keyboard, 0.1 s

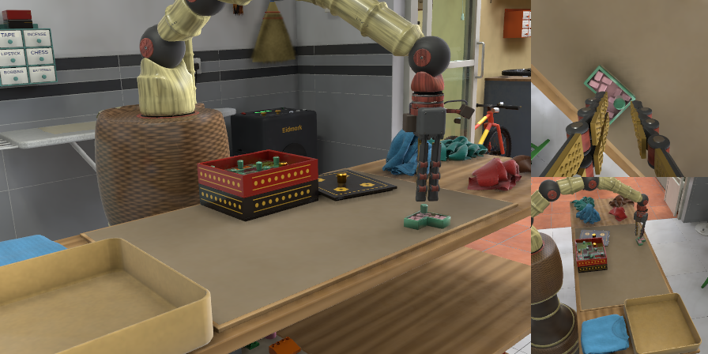R 327 316 1109, -1 100 0, 0 0 100, 27. Base. Camera 398, -1 24 97, 100 4 0

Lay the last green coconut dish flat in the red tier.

> f5
